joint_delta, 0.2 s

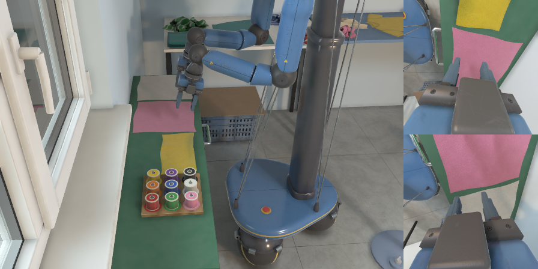R joints -25 -1 107 -6 -93 -65, 447 -68 837, 24 0 -97, 97 -1 24, 49. L joints -17 -3 109 -4 -93 106, 449 116 837, 24 0 -97, 97 -1 24, 49. Torso joints 703. Base. Camera 494 1599 1682, -6 -83 -55, -100 8 0

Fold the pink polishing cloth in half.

R496502498498499503500 L504499501502501497500 B500462501
